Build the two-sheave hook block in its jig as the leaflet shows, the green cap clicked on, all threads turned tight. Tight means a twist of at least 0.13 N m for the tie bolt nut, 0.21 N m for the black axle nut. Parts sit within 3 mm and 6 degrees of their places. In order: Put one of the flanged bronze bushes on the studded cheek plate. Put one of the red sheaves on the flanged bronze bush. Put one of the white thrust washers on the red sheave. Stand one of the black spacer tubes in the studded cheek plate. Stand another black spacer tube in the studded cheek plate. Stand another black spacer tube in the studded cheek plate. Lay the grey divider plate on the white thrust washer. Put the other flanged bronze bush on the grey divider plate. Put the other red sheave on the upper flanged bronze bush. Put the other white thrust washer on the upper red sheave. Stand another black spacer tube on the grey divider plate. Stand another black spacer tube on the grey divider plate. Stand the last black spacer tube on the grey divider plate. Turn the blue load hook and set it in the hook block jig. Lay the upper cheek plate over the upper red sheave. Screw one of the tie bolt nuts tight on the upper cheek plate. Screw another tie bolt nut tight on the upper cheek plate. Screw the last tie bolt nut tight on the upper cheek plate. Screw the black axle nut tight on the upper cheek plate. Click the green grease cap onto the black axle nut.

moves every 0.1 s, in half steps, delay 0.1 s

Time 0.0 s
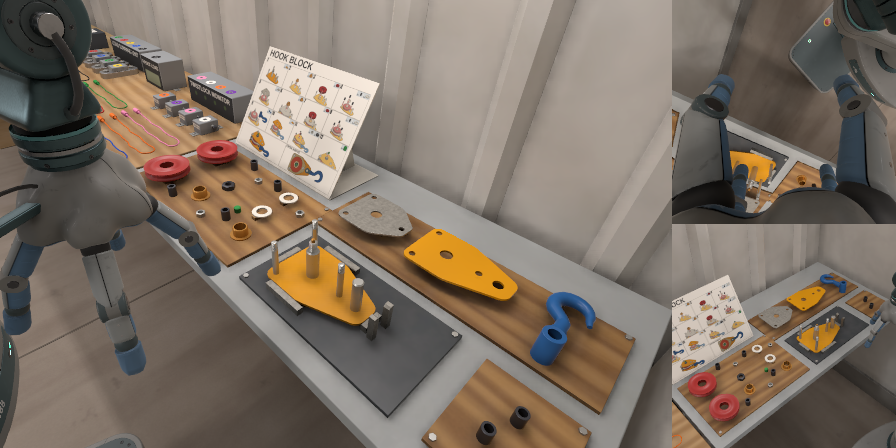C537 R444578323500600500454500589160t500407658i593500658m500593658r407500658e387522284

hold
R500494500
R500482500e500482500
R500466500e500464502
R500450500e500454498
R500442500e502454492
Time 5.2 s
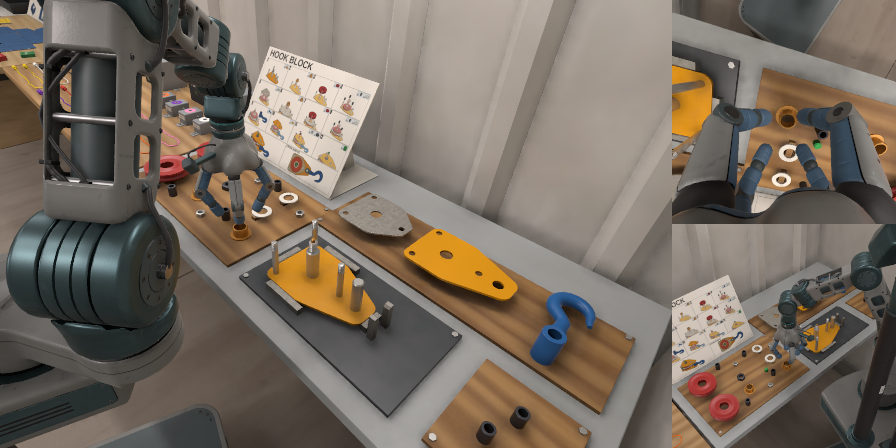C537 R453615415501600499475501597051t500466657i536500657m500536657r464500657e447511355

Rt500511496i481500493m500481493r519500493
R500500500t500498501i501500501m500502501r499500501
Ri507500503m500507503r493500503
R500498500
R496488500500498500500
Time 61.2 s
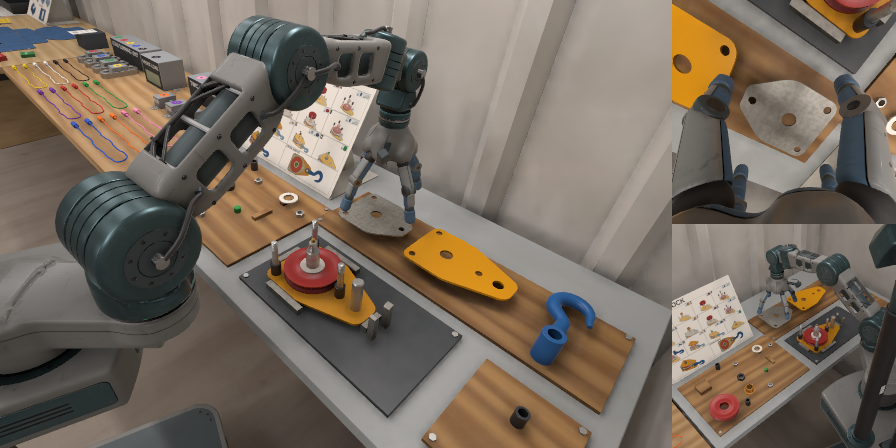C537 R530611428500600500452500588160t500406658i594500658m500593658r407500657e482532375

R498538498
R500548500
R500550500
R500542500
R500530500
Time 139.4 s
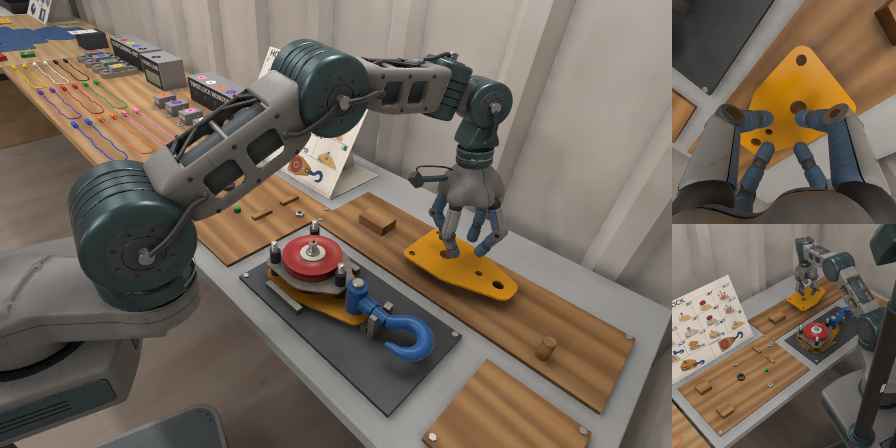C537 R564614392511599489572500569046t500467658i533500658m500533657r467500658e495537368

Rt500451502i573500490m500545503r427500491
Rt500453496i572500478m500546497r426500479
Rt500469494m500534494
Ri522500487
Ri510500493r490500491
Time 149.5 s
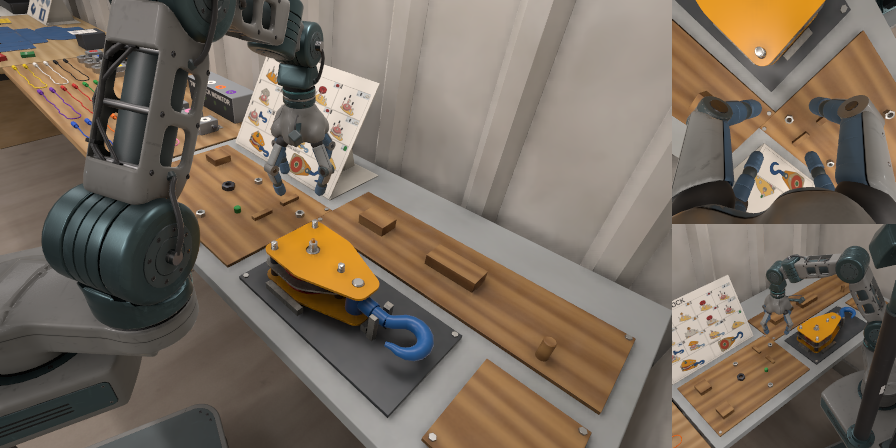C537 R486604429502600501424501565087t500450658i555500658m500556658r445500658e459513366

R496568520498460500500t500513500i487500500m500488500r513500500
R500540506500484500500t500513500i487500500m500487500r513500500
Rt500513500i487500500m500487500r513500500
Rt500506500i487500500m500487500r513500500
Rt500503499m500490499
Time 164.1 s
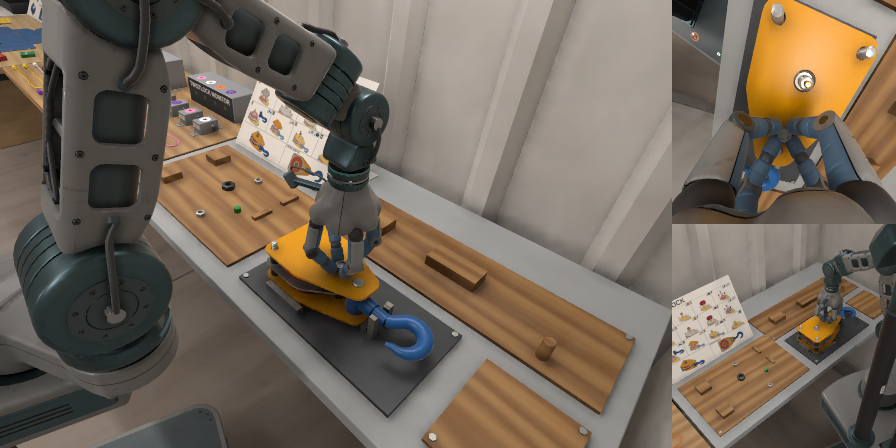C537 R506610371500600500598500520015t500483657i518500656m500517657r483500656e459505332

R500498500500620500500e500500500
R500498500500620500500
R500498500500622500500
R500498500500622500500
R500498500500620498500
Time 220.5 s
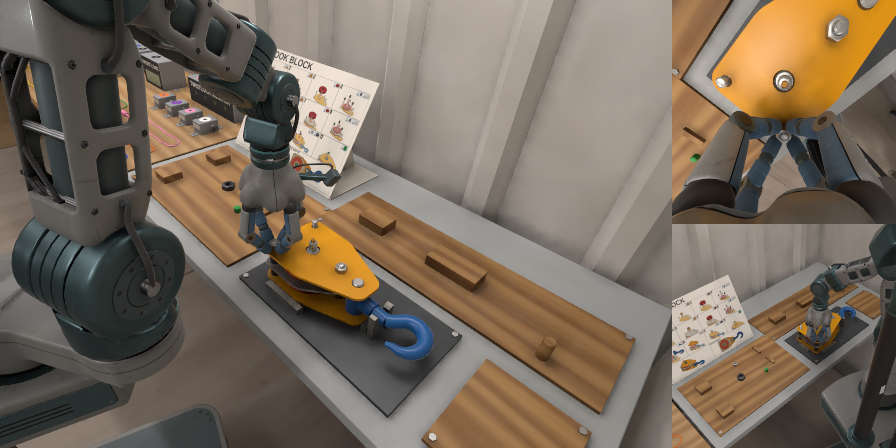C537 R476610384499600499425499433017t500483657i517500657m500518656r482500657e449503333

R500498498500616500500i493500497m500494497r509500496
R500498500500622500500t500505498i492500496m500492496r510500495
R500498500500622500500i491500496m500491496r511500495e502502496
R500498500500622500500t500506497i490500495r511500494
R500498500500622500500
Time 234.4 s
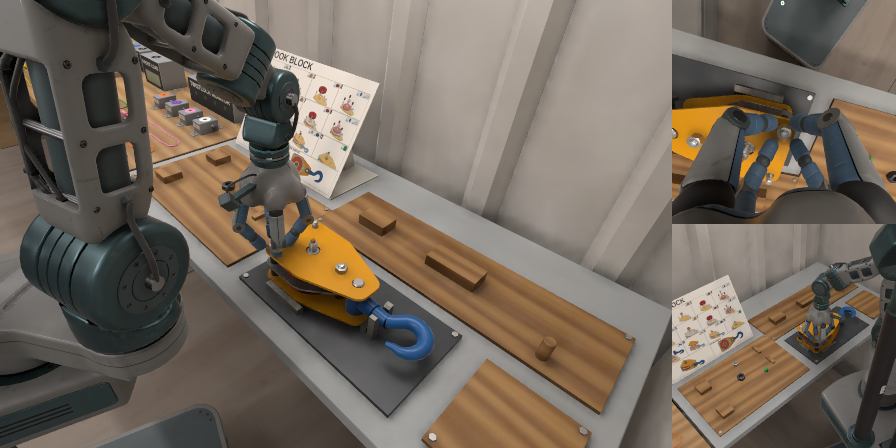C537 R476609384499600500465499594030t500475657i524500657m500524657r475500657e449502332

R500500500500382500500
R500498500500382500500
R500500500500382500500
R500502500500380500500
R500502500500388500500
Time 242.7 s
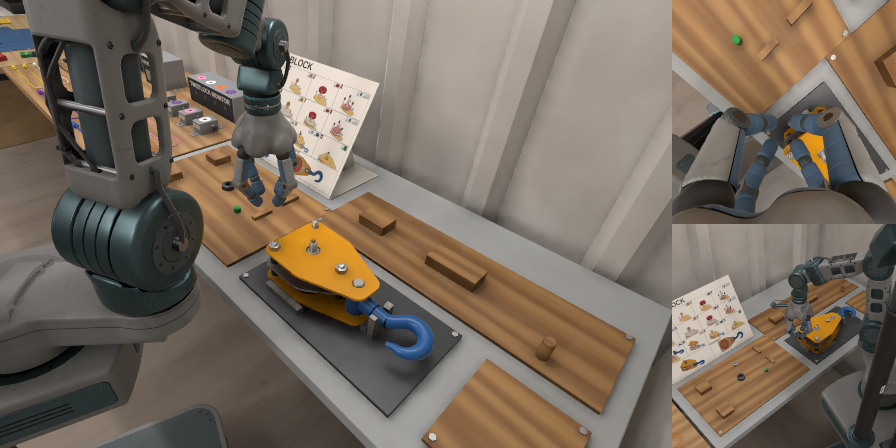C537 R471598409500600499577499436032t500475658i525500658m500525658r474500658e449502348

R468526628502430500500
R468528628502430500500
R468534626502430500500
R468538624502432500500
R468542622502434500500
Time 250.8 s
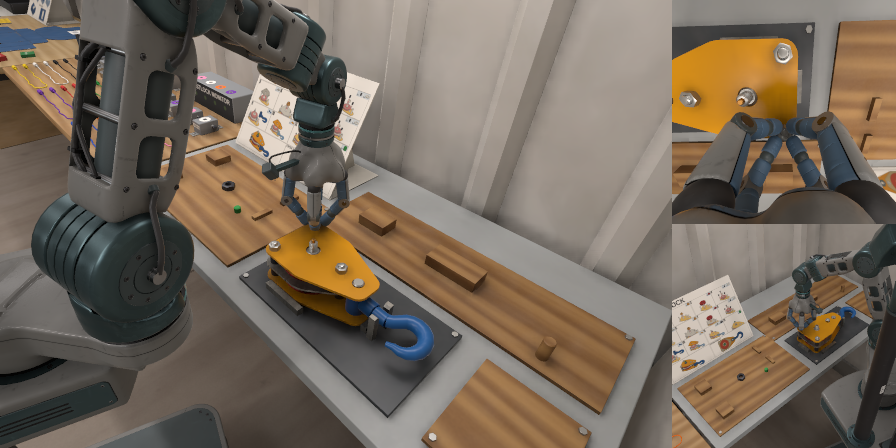C537 R494609401501600500515500599015t500484657i517500657m500518657r483500657e459507349

R500502500502618500500
R502502502502618500500e504504502
R502502502500618502500
R502502500502618500500
R502504502500618500500
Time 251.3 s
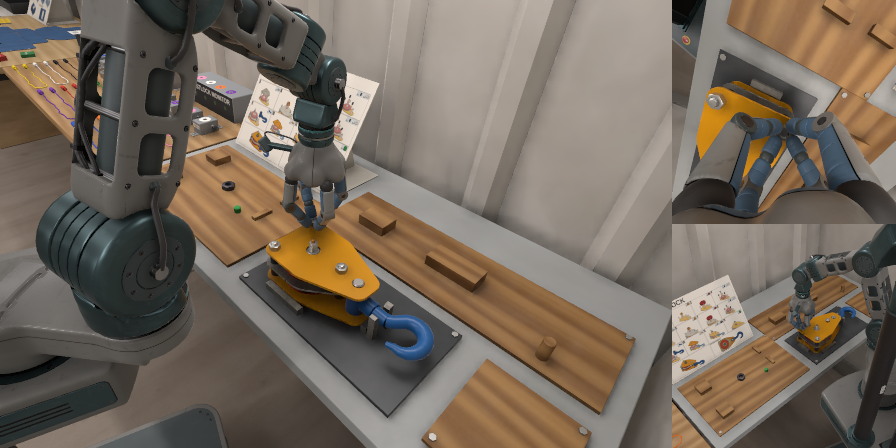C537 R494609401500600500594500533015t500484657i517500657m500517657r483500657e459507350

R502502500500620500500
R502502500502620500500
R502502500502620500500
R502502500500618500500
R502502502500618500500
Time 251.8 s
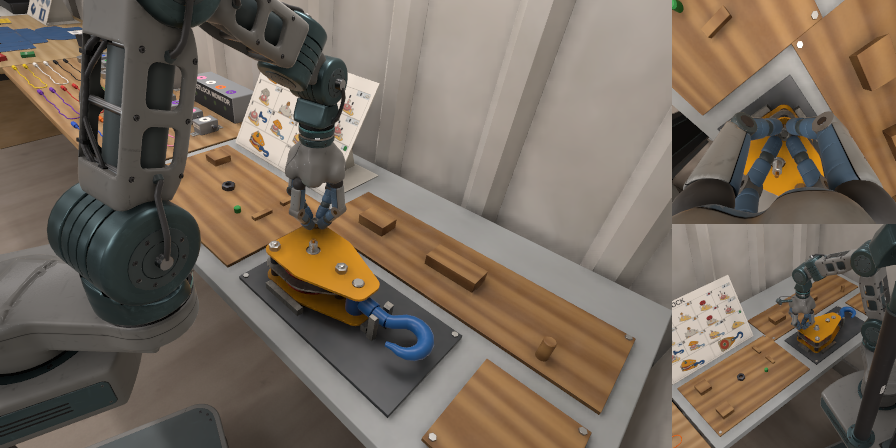C537 R494609401500600500573500432015t500484657i517500657m500517657r483500657e458505351

R502502500500618500500
R502502500500618500500e500500502
R502502500500612500500
R502502500500572498500
hold
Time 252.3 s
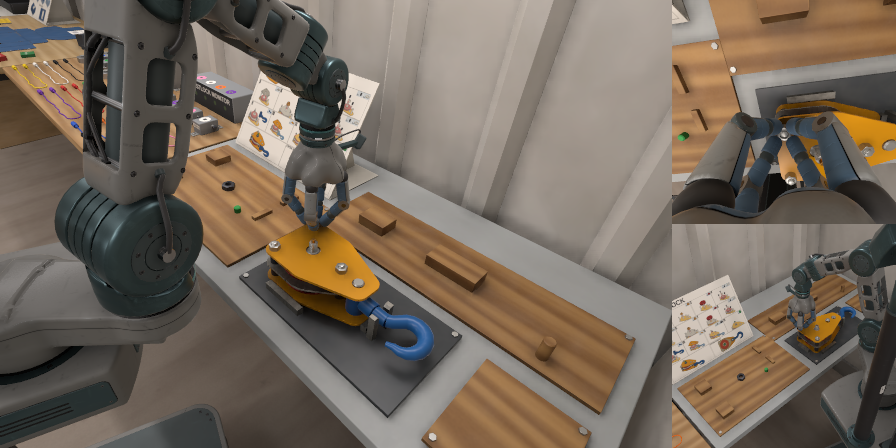C537 R494609401500600500476500403015t500484657i517500657m500517657r483500658e458505352

R500502500500504500500
hold
hold
R502504500500496500500t500505498i491501496m500490496r510501496
R502506500500494500500t500502500i497500499m500497499r503500499
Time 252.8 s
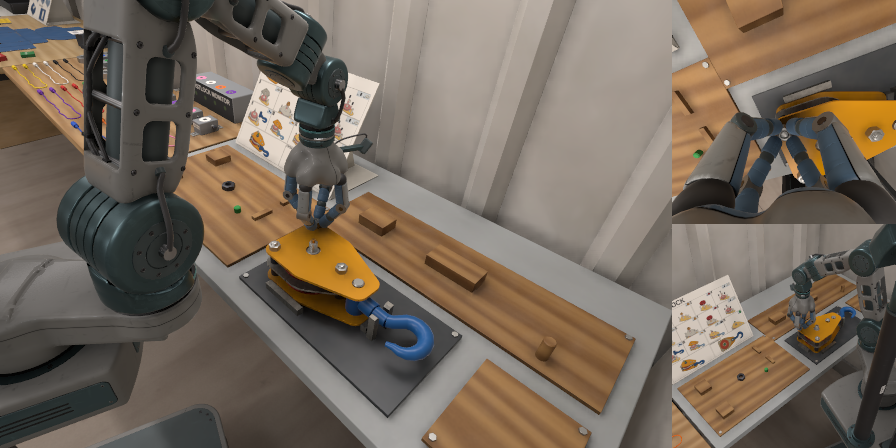C537 R494609401500600500464500407015t500484657i517500657m500517657r483500657e457505353

R502506500500490500500t500499500i501500500m500501500r499500500
R502506500500480500500t500497500i503500500m500503500r497500500
R500504500500442500500t500495500i505500500m500505500r495500500
R500500500500402500500t500493499i506500500m500506499r494500499
R500500498500382500500i504500500r496500499
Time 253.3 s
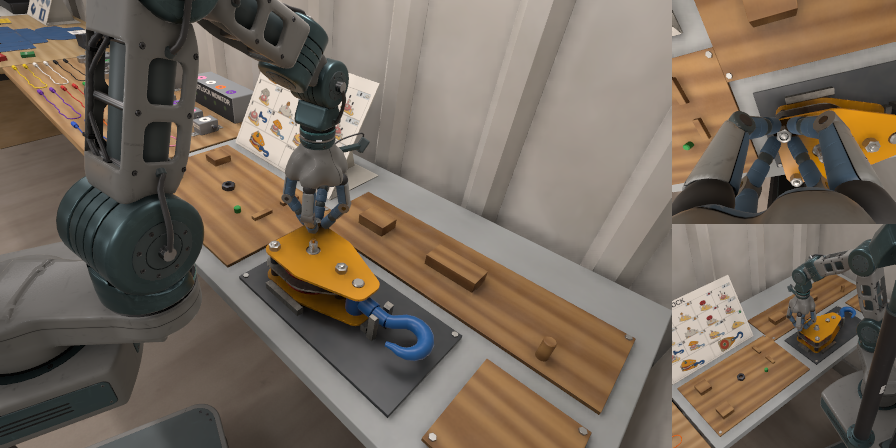C537 R494610401500600500484500401022t500480658i520500657m500521658r480500658e458505353

R500500500500380500500t500498500m500501500r498500500
R500500500500380500500
R500500500500380500500
R500500500500380500500
R500500500500380500500
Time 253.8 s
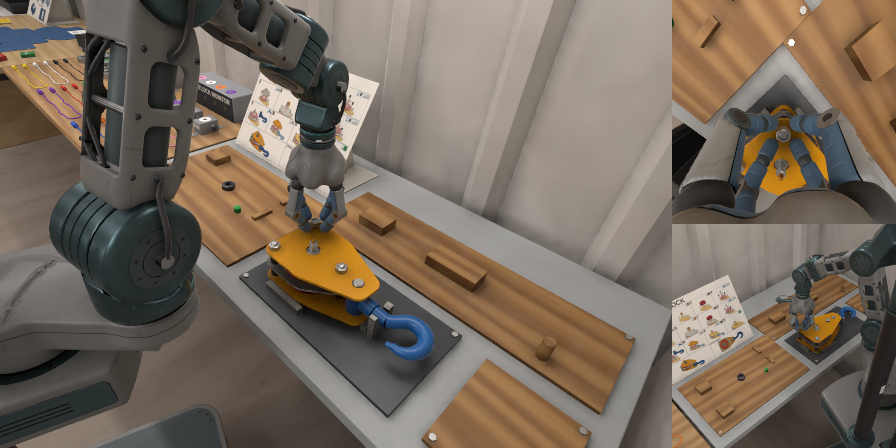C537 R494610401500600500580500440029t500476658i524500657m500524658r476500658e459506352

R500500500500380500500
R500500500500380500500
R500500500500380500500
R500500500500380498500
R500500500500380498500e502508490
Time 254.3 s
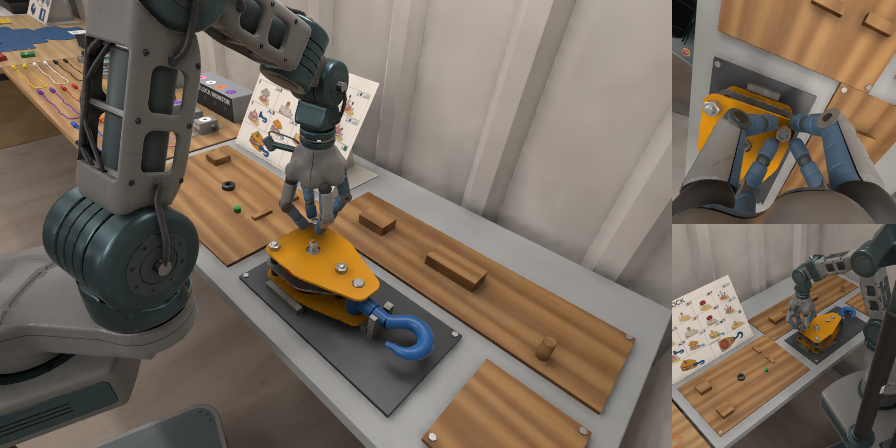C537 R494610401500600500590500544029t500476658i524500657m500524658r476500658e459506351

R500500500500380500500
R500498498500380500500
R500500500500382500500
R500500500498382500500
R500500500498380500500
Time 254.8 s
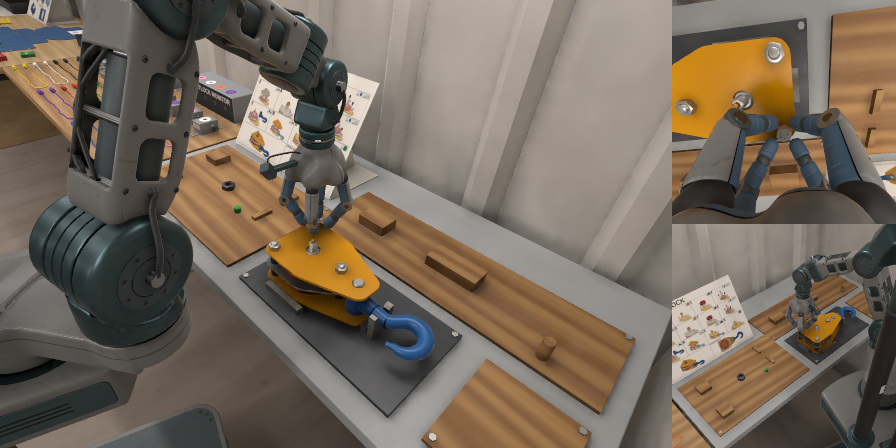C537 R494610401500600500502500600029t500476658i524500657m500524658r476500658e460508349

R500500500500380500500
R500500500500380500500
R500500500500380498500
R500500500500380498500
R500500500500380500500
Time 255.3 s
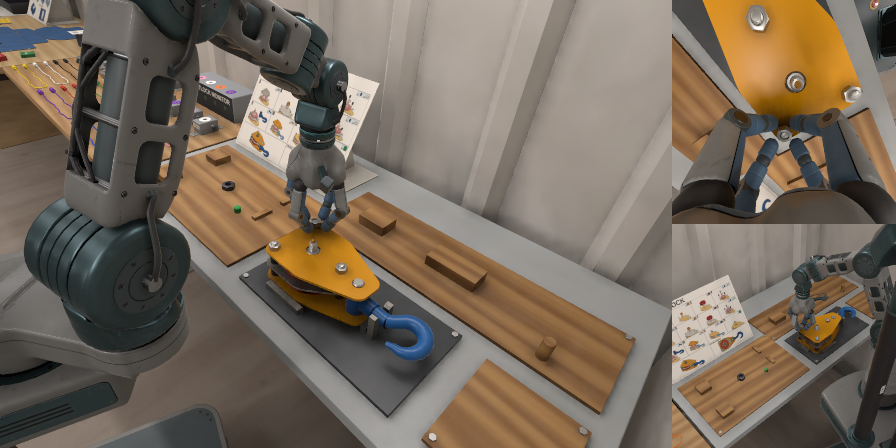C537 R494610401500600500412500548029t500476658i524500657m500524658r476500658e460508349

R500500500500380500500
R500500500500380500500
R500500500500388500500
R500500500500430500500
R500500500500474500500
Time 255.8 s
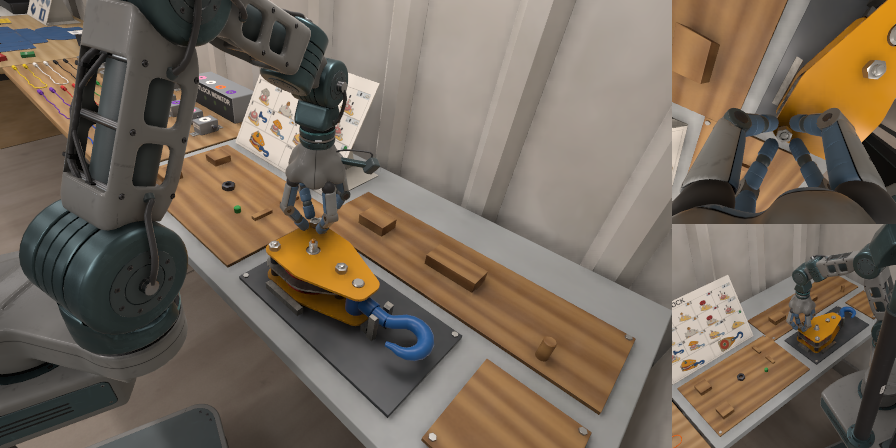C537 R494610401500600500416500445029t500476658i524500657m500524658r476500658e460509348

hold
hold
Rt500505500i495500500m500495500r506500500
hold
Rt500505500i495500500m500494500r506500500
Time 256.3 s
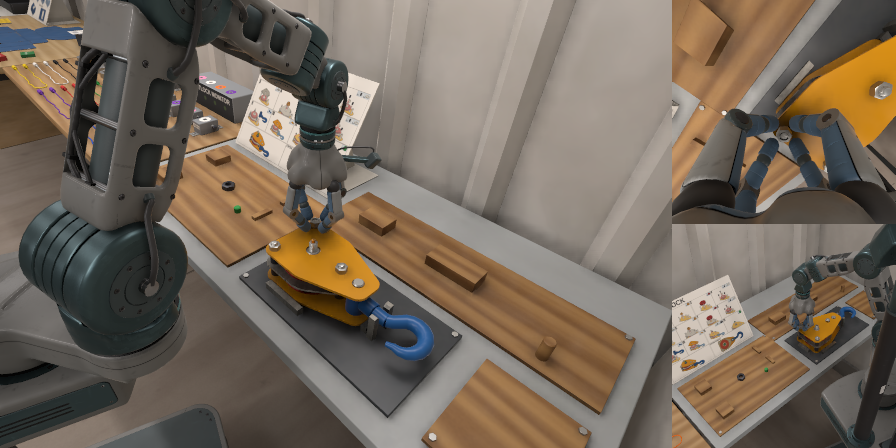C537 R494610401500600500423500436024t500479658i522500657m500522658r478500658e460509348

Rt500501499i499500499m500498499r502500499
Rt500504498i495500497m500494497r506500497
Rt500507497i491500496m500490495r510500495
R500500500500508500500i490500496m500489495r511500495
R500500500500548500500
R500500500500592500500e500502496
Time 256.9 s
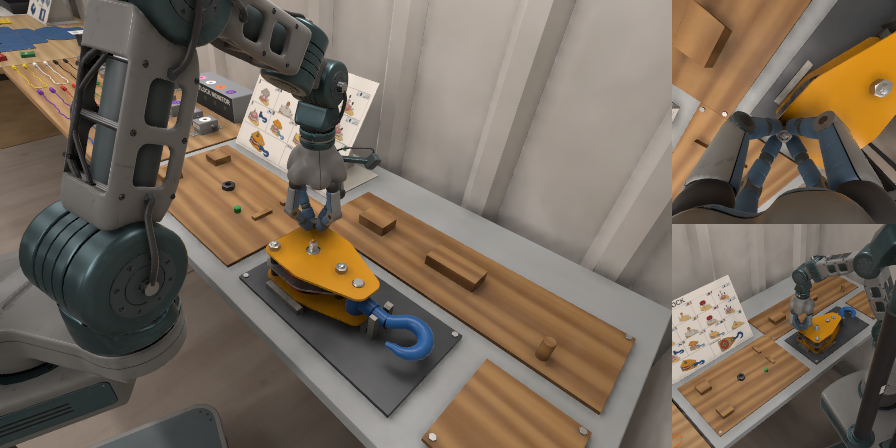C537 R494610401500600500419500441016t500483657i517500656m500518657r483500657e460509348

R500500500500616500500t500506497i491500496
R502500500500622500500i490500495m500489495r511500495
R502500502500622500500
R502498502500622500500
R502498500500622500500r510500495
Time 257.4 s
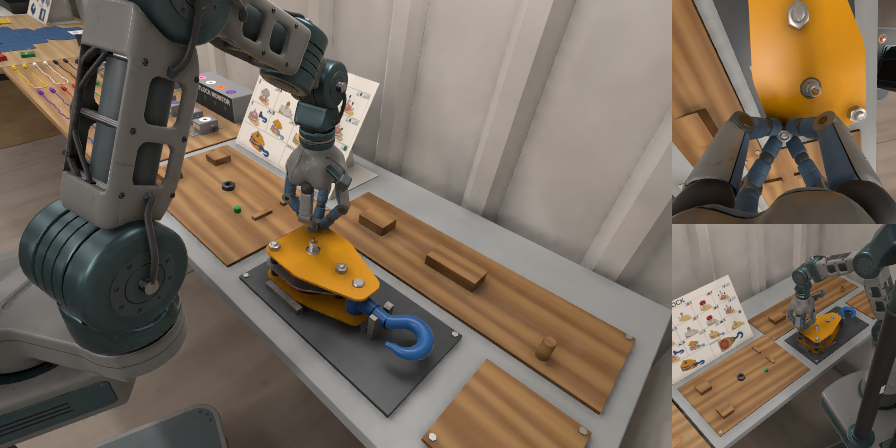C537 R494610401500600500409500541016t500483657i517500656m500518657r483500657e460509348

R502500500500622500500
R502500500500622500500
R502500500500622500500
R502500500500622500500
R502498500500622500500e500502500
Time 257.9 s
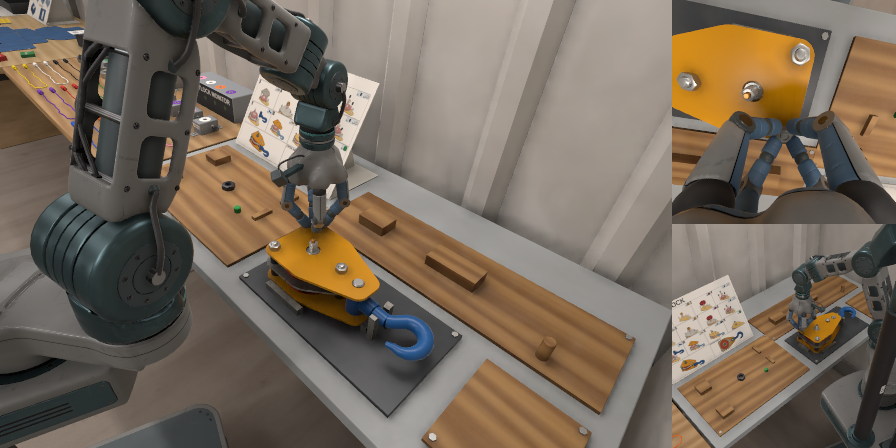C537 R494610401500600500496500600016t500483657i517500656m500518657r483500657e460507350

R502498500500622500500
R502500500500622498500
R502500500500622500500
R502498500502622500500
R502498500502622500500
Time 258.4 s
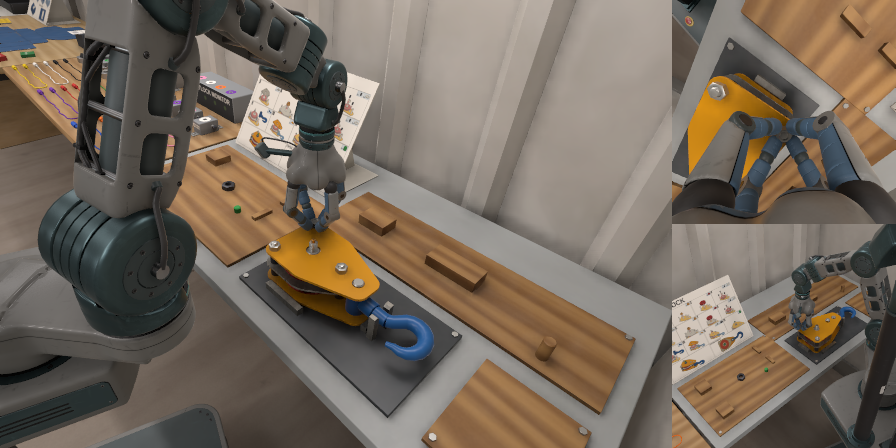C537 R494610401500600500588500548016t500483657i517500656m500518657r483500657e459507350

R502500500500622500500
R502500500500622500500
R502498500500622500500e500498498
R502498500500622500500
R502498498500620500500
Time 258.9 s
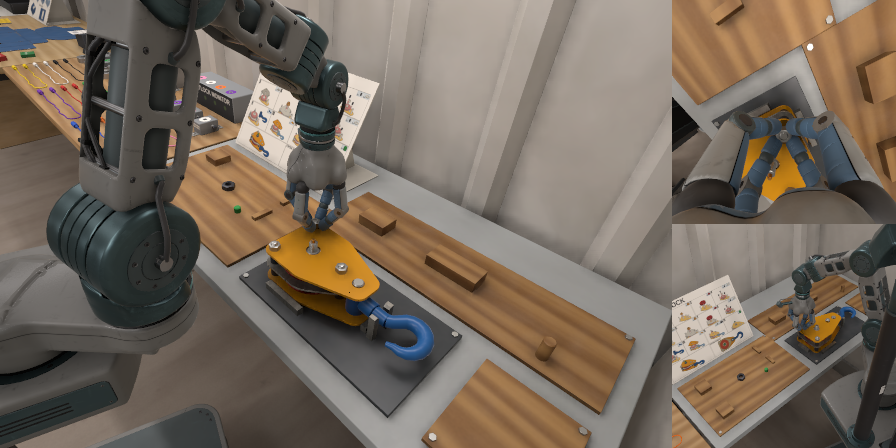C537 R494610401500600500582500443016t500483657i517500656m500517657r483500657e459506351

R502500500500622500500
R500498500500622498500
R500498500500622498500
R500498500500614500500
R500498500500572500500
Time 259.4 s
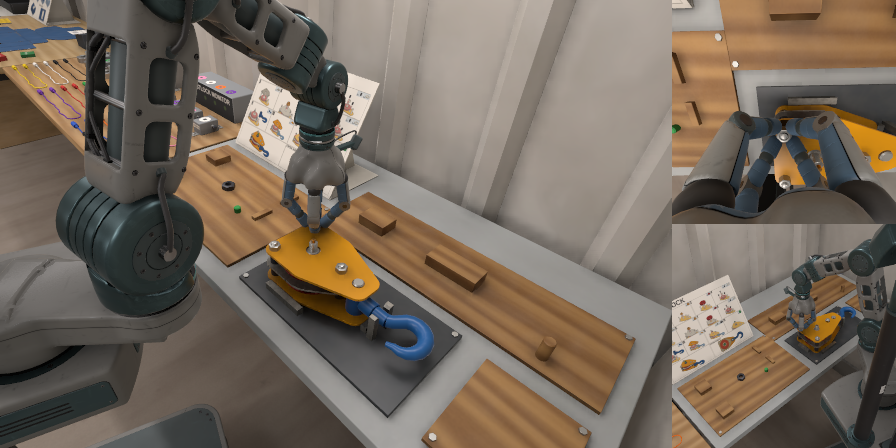C537 R494610401500600500486500401016t500483657i517500656m500518657r483500657e458505353

R500498500500528500500
hold
hold
Rt500504498i494500497m500493497r507500497
hold
hold
R500496500
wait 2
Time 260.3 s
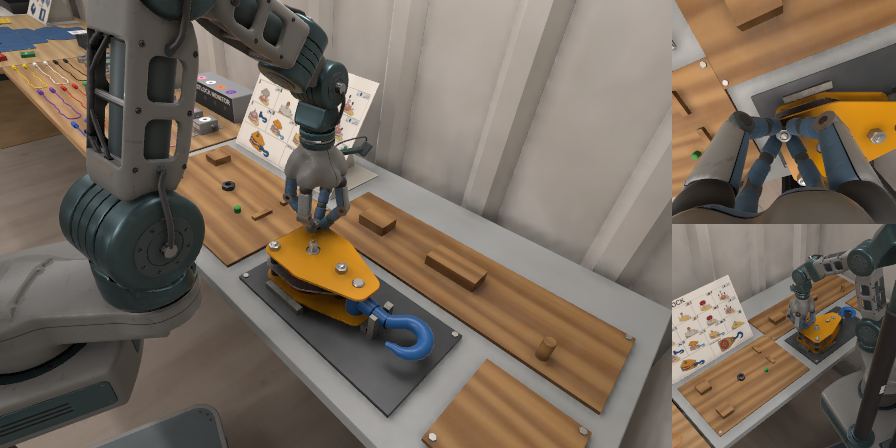C537 R494610401500600500464500407016t500483657i517500656m500518657r483500657e457505354

R500496500500498500500t500503498i495500498m500494497r505500497
R500494500500496500500t500501499i498500499m500498499r502500499
R502494500500492500500t500499500i501500500m500501500r499500500
R502494500500480500500t500497500i503500500m500503500r497500500
R500498500500442500500t500495500i505500500m500505500r496500500
R500500500500404500500t500496500i504500500m500504500
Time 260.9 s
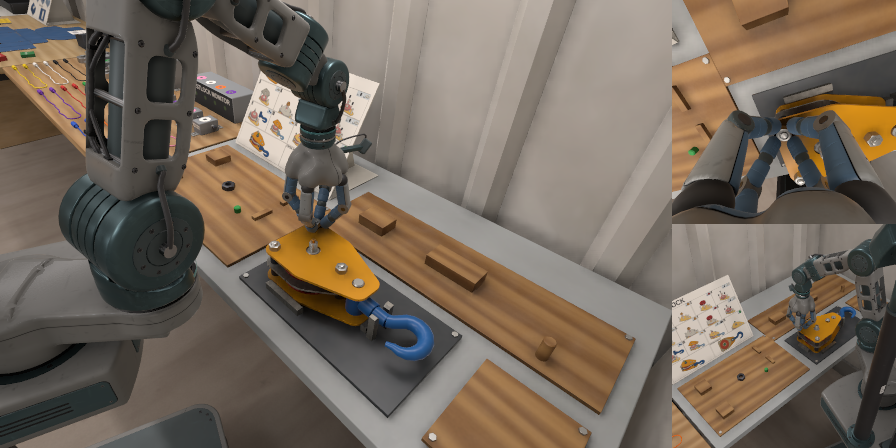C537 R494609401500600500472500404020t500481657i519500657m500520658r480500658e457505353

R500500498500384500500i502500500e508506488
R500500498500380500500t500499501i501500500m500502500r498500500
R500500498500380500500t500499501i501500501r498500500
R500500502500380500500t500499501i502500501
R500500500500380500500t500499500
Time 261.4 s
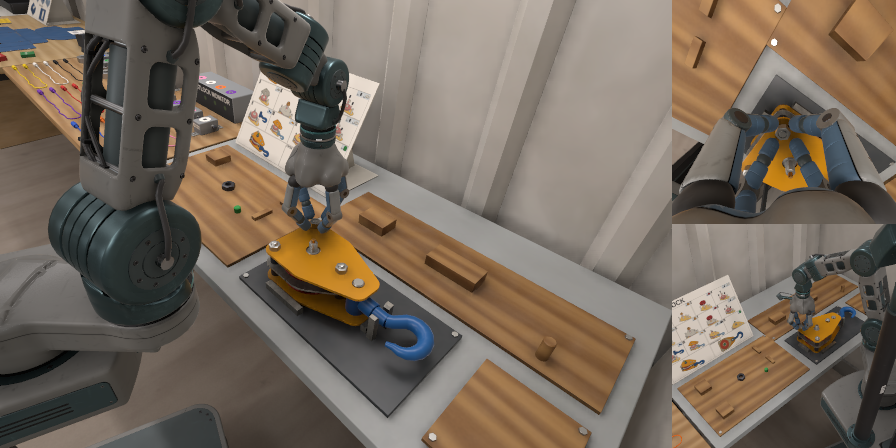C537 R494609401500600500565500424028t500477657i523500657m500524658r477500657e459506351

R500500498500380500500
R500500500500380500500
R500500502500380500500
R500500500498380500500
R500500498498380500500
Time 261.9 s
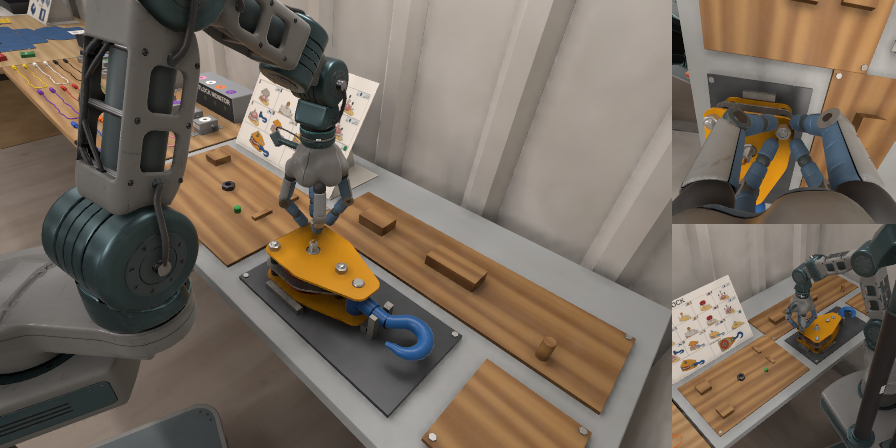C537 R494609401500600500597500523030t500476657i524500657m500524657r476500657e459506350

R500500500500380500500
R500500502500380500500
R500500500500380500500
R500500500500380500500e502508492
R500500500500380500500
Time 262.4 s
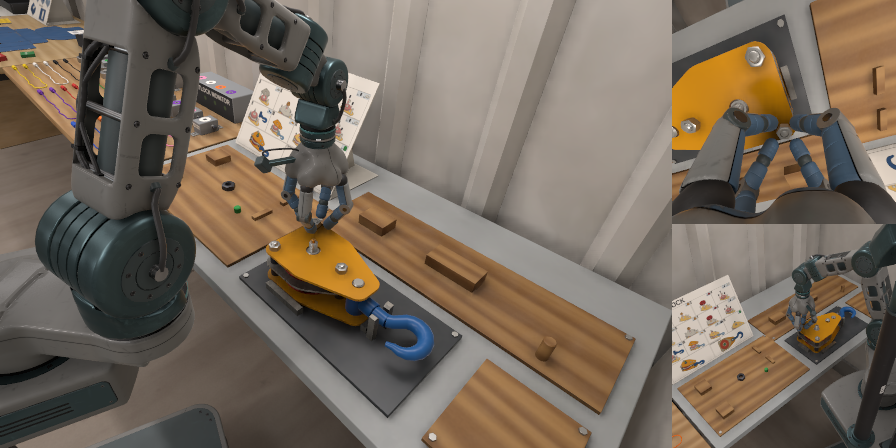C537 R494609401500600500524500597030t500476657i524500658m500524657r476500657e460507350

R500500498498380500500
R498500500500380498500
R500500502500380498500
R500498500500380500500
R500500500498380500500
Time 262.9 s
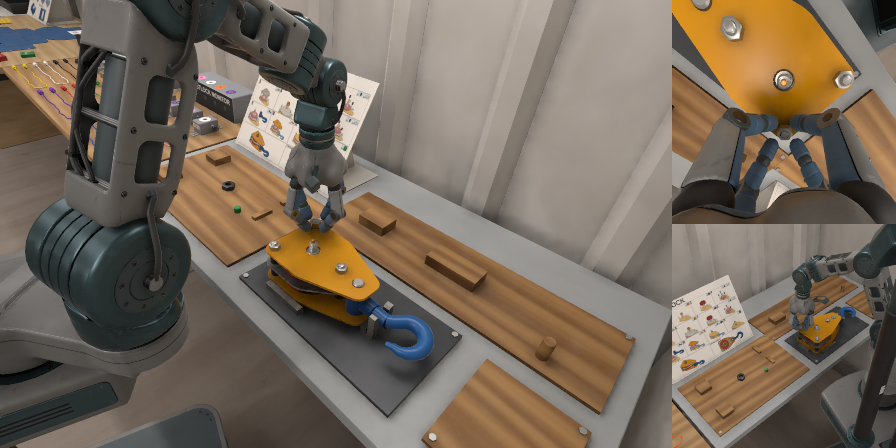C537 R494610401501600500424500565030t500476657i524500658m500524657r476500657e460508348

R500500500500380500500
R500500498500380500500
R500502498500380500500
R500504500500388500500
R500502502500430500500
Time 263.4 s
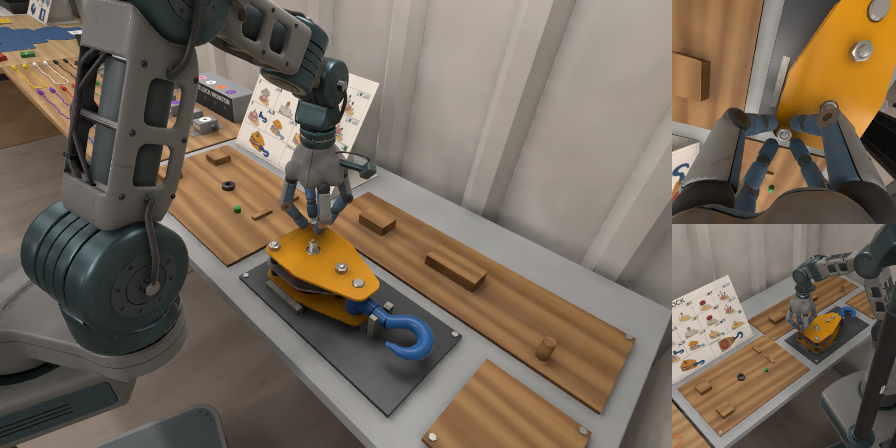C537 R494610401500600500407500463030t500476657i524500658m500524657r476500657e460509348

R500500500500474500500
hold
hold
hold
hold
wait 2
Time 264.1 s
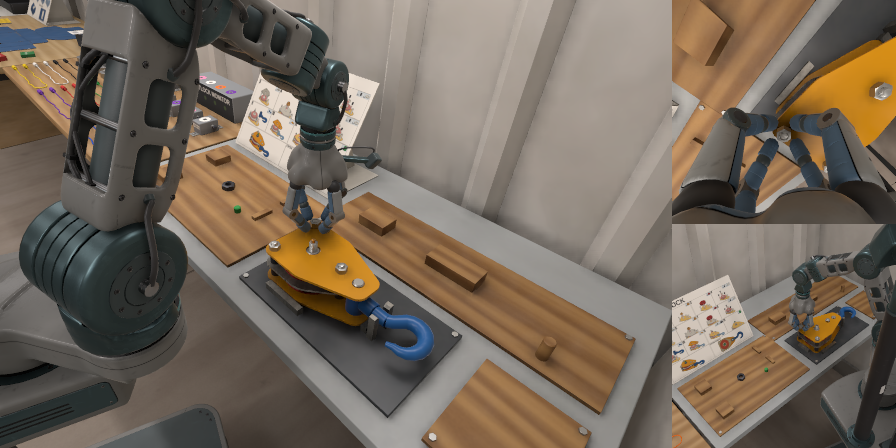C537 R494610401500600500423500436030t500476657i524500658m500524657r476500657e460509348

hold
Rt500505500i495500500m500495500r505500500
hold
Rt500505500i495500500m500495500r505500500
hold
Rt500503499i495500498m500495498r505500498
Rt500505497i491500495m500491495r509500495
Ri492500496m500492496r508500496
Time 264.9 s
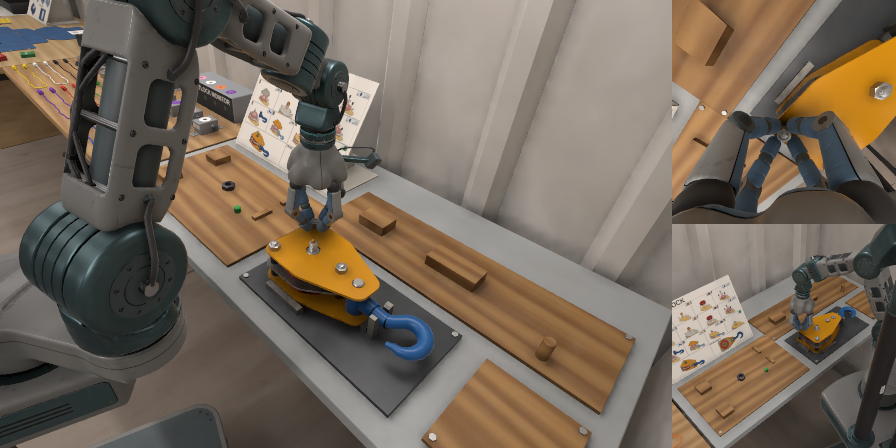C537 R494610401500600500423500436019t500482657i518500657m500519658r481500658e460509348

R502500500i494500497
R502500500500526498500t500503499
R502500500500572498500
R502500500502608500500i493500496m500492496r508500496e502504496
R502500500502622500500t500504498i492500496m500491496r510500496
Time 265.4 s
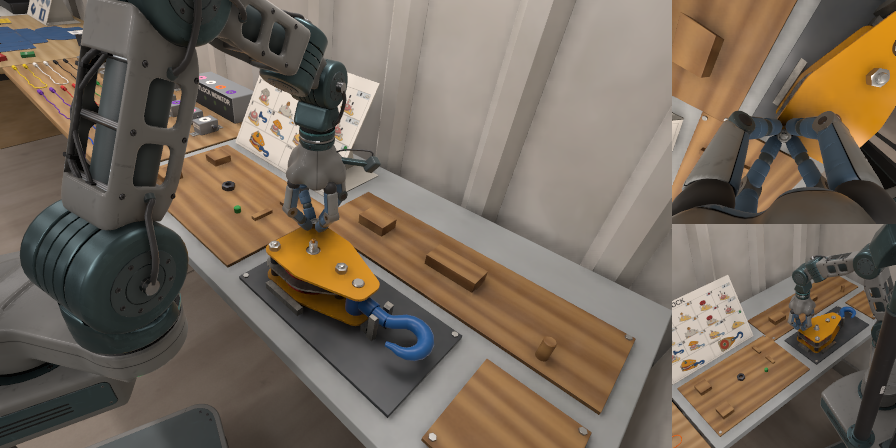C537 R494610401500600500411500455016t500483656i517500656m500518657r482500657e460509349

R502498500500624500500t500505497i490500495m500490495r511500495
R502500502500622500500
R502500500500622500500t500504498
R502498500502622500500m500490495r510500495
R502498502500624500500
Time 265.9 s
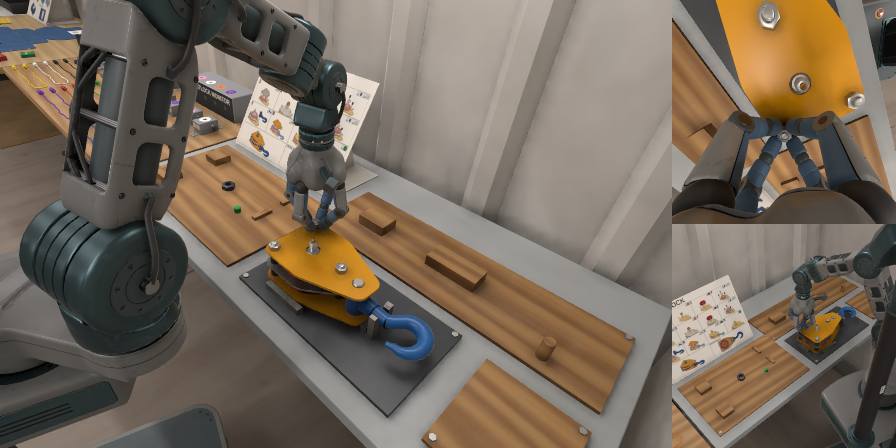C537 R494610401501600500419500559016t500483656i517500656m500518656r482500657e460508349

R502498502500624500500
R502500502500622500500
R502498500502622500500
R502498500502622500500
R502498500500624500500e502502500
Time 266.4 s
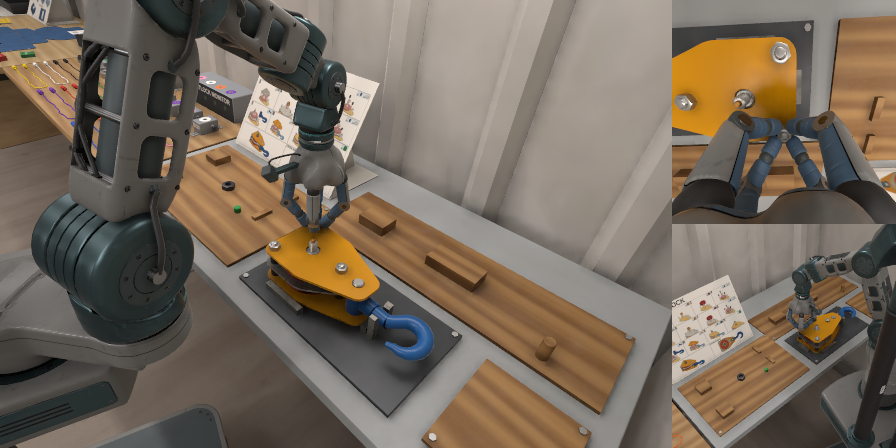C537 R494610401501600500517500599016t500483656i517500656m500518656r483500657e460507350

R502498502500624500500
R502498500502622500500
R502498500502622500500
R502498500500622500500
R502498500500624500500
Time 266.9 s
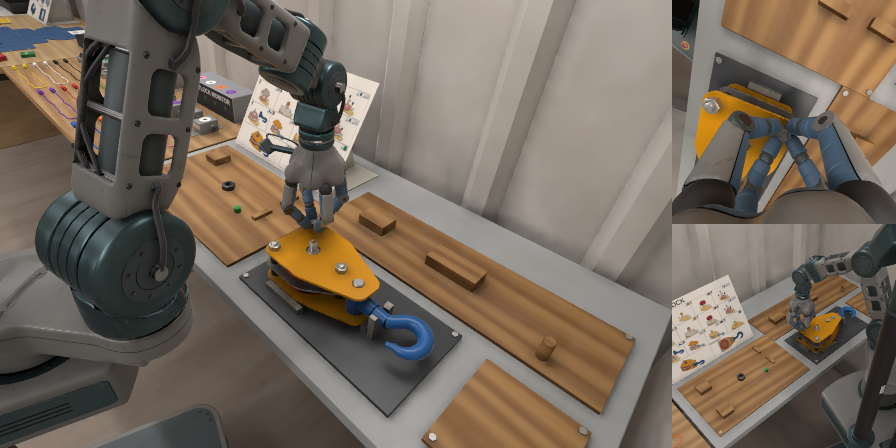C537 R494610401500600500596500528016t500483656i517500656m500517656r483500657e460507350

R502498500500622500500
R502498500502622500500
R502498500502622500500
R502498500500622500500
R502498500500622500500
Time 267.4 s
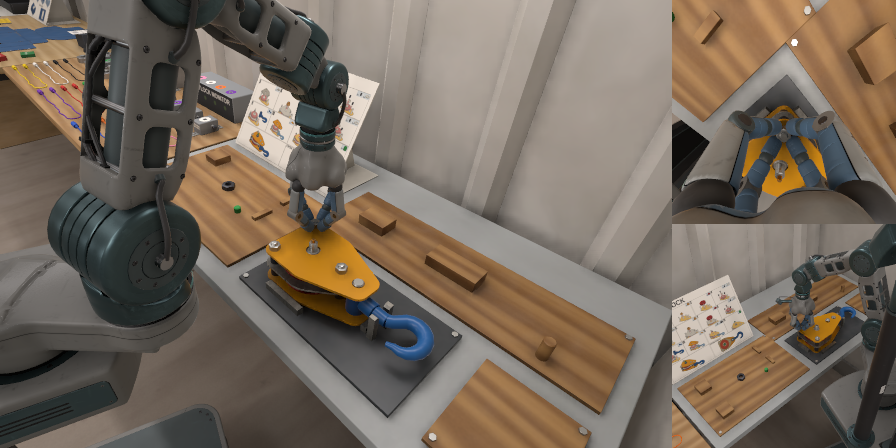C537 R494610401500600500568500426016t500483656i517500656m500517656r482500657e459506352

R502498500500622500500e498500500
R502498500500622500500
R502498500500594500500
R502498500500548498500
hold
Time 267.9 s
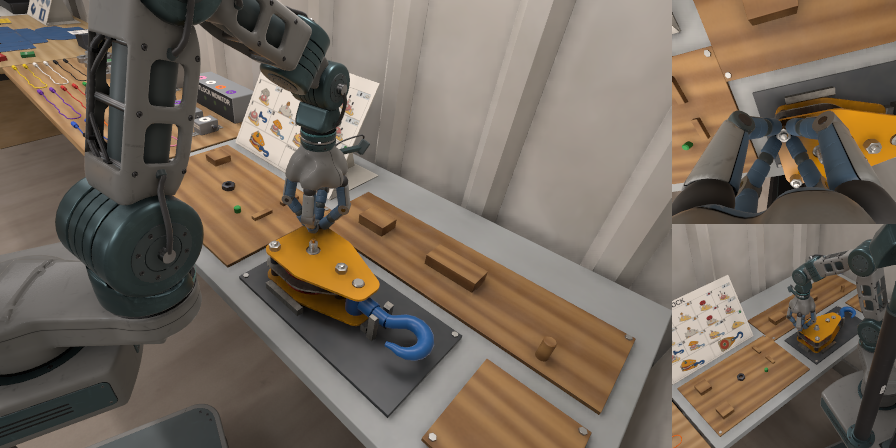C537 R494611401499600500471500404016t500483656i517500656m500518656r482500657e458505353

hold
hold
R502498500500498500500t500503499i495500498m500495498r505500498
R502496500500496500500t500499500i499500500m500499500r499500500
R502496500500490500500t500498500i502500500m500502500r498500500
R500496500500478500500t500496500i504500500m500504500r496500500
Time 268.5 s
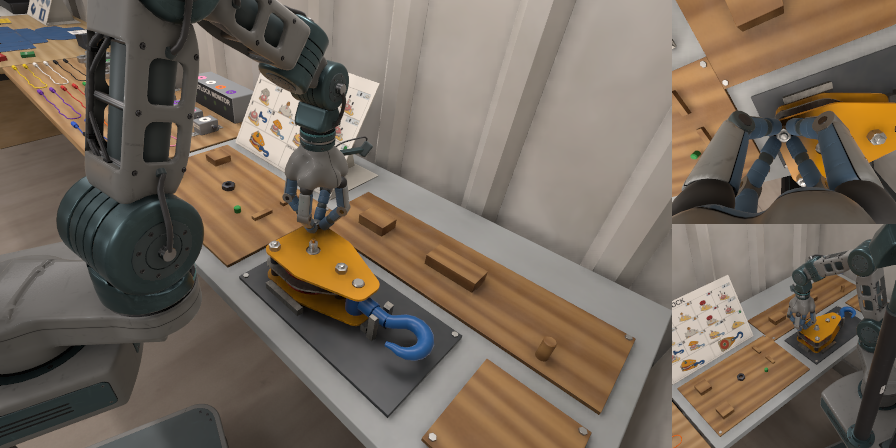C537 R494610401500600500465500406017t500482656i517500657m500518657r481500657e458505353

R500498500500442500500t500496500i505500500m500504499
R500500500500404500500
R500500500500386500500t500497500i503500500m500502500r497500500
R500500500500384500500t500497501i503500501m500502501
R498500500498382500500m500502501
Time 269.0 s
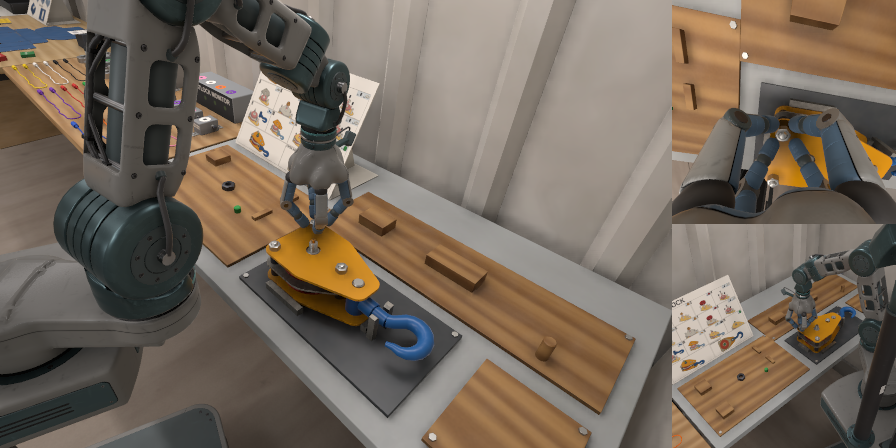C537 R494610401500600500526500403026t500477656i522500657m500523656r477500657e458505352

R498500500498382500500i502500501
R500500500500382500500r499500500
R502500500500382500500t500499500i501500500m500501500
R500500500500382500500i501500500
R500500500500382500500
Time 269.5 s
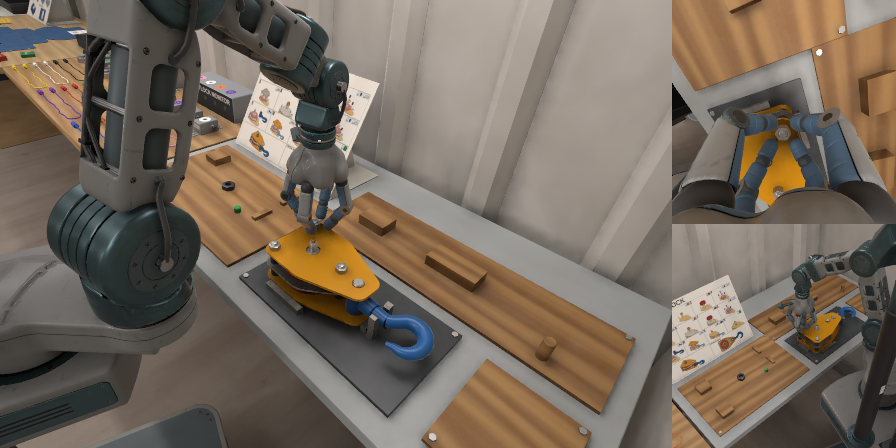C537 R494610401500600500597500477031t500475657i525500658m500525657r475500657e459506351

R500500500500382500500
R500500500500382500500e504506490
R500500500500382500500
R500498498500384500500
R500500500500384500500
